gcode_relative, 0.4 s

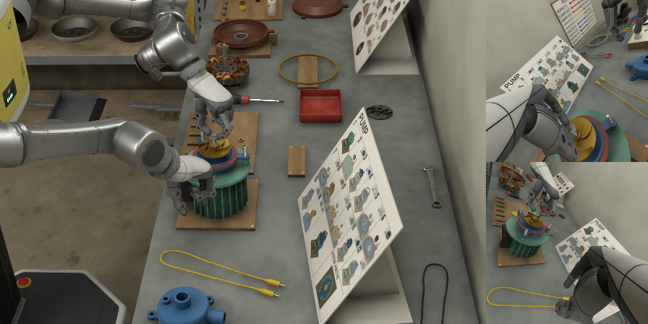R 576 -327 225, 0 0 -100, 72 70 0, 13, tips 15 30 134, 16 71 135, 7 47 81, -11 43 72. L 594 -46 199, -2 -6 -100, -86 50 -1, 5, tips 17 -36 123, 19 -66 124, 7 -48 71, -11 -45 63. Base. Camera 798 -1569 1246, -7 80 -59, 100 6 -4

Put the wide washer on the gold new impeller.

T1 G91 G1 X0.0 Y-0.1 Z-0.1 A0.0 B0.0 C0.0 S12.9
T2 G91 G1 X1.0 Y0.2 Z-5.7 A-1.9 B0.8 C-0.1 S0.0
